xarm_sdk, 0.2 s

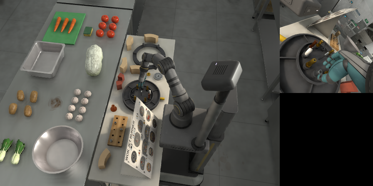R 356 -274 74, 0 1 -100, 29 96 1, 30, tips 12 17 105, 18 60 106, 4 59 105. Base. Camera 181 781 1560, 10 -55 -83, -99 -16 -1
arm.set_servo_cartesian([355.9, -273.7, 74.3, 179.7, -0.2, 163.2])
arm.set_gripper_position(318)
arm.move_thumb(12.3, 16.9, 104.7)
arm.move_index(17.7, 60.3, 106.0)
arm.move_middle(3.7, 59.0, 105.0)
base.move(0.0, 0.0, 0.0)

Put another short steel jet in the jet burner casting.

arm.set_servo_cartesian([372.1, -236.7, 111.1, 179.9, 0.2, 166.7])
arm.set_gripper_position(356)
arm.move_thumb(12.4, 16.2, 103.9)
arm.move_index(17.4, 62.3, 105.0)
arm.move_middle(3.7, 61.0, 105.0)
base.move(0.1, -0.2, 0.0)
